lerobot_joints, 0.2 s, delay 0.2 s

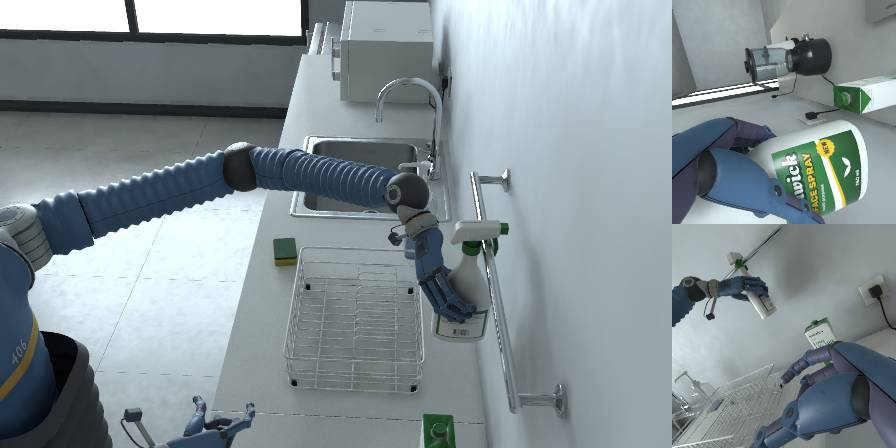R joints 17 45 -22 144 -141 45 -79, 514 -72 245, 14 97 -20, 99 -13 3, 58, tips 15 -10 141, 15 93 142, 7 34 80, -9 32 70. L joints 96 33 -80 73 115 -49 -90, 963 79 390, 74 -23 -64, 29 96 0, 60, tips 16 -3 147, 24 -80 143, 6 -77 143, -10 -75 139. Torso joints 439. Camera 782 -984 1309, -5 82 -58, 100 6 0
{"right_j1.pos": 17.5, "right_j2.pos": 44.9, "right_j3.pos": -21.6, "right_j4.pos": 143.6, "right_j5.pos": -140.5, "right_j6.pos": 44.9, "right_j7.pos": -79.4, "right_grip.pos": 50, "right_thumb_x.pos": 15.3, "right_thumb_y.pos": -9.8, "right_thumb_z.pos": 140.9, "right_index_x.pos": 15.2, "right_index_y.pos": 92.8, "right_index_z.pos": 142.0, "right_middle_x.pos": 6.6, "right_middle_y.pos": 34.3, "right_middle_z.pos": 80.3, "right_ring_x.pos": -8.6, "right_ring_y.pos": 31.5, "right_ring_z.pos": 70.4, "left_j1.pos": 96.2, "left_j2.pos": 32.7, "left_j3.pos": -79.8, "left_j4.pos": 73.3, "left_j5.pos": 114.5, "left_j6.pos": -48.6, "left_j7.pos": -90.3, "left_grip.pos": 52, "left_thumb_x.pos": 16.0, "left_thumb_y.pos": -3.5, "left_thumb_z.pos": 146.7, "left_index_x.pos": 24.0, "left_index_y.pos": -79.8, "left_index_z.pos": 143.2, "left_middle_x.pos": 6.3, "left_middle_y.pos": -76.9, "left_middle_z.pos": 142.8, "left_ring_x.pos": -9.9, "left_ring_y.pos": -74.9, "left_ring_z.pos": 138.5, "t1.pos": 439.2}

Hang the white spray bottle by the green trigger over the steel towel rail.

{"right_j1.pos": 17.5, "right_j2.pos": 44.9, "right_j3.pos": -21.6, "right_j4.pos": 143.7, "right_j5.pos": -140.5, "right_j6.pos": 44.9, "right_j7.pos": -79.3, "right_grip.pos": 50, "right_thumb_x.pos": 15.2, "right_thumb_y.pos": -9.7, "right_thumb_z.pos": 140.9, "right_index_x.pos": 15.1, "right_index_y.pos": 92.8, "right_index_z.pos": 141.9, "right_middle_x.pos": 6.7, "right_middle_y.pos": 34.3, "right_middle_z.pos": 79.8, "right_ring_x.pos": -8.6, "right_ring_y.pos": 31.3, "right_ring_z.pos": 69.8, "left_j1.pos": 97.1, "left_j2.pos": 34.2, "left_j3.pos": -79.7, "left_j4.pos": 76.5, "left_j5.pos": 113.7, "left_j6.pos": -48.7, "left_j7.pos": -87.5, "left_grip.pos": 65, "left_thumb_x.pos": 15.1, "left_thumb_y.pos": 6.5, "left_thumb_z.pos": 143.1, "left_index_x.pos": 23.1, "left_index_y.pos": -88.6, "left_index_z.pos": 142.4, "left_middle_x.pos": 5.8, "left_middle_y.pos": -85.6, "left_middle_z.pos": 142.1, "left_ring_x.pos": -9.9, "left_ring_y.pos": -83.7, "left_ring_z.pos": 138.1, "t1.pos": 439.1}
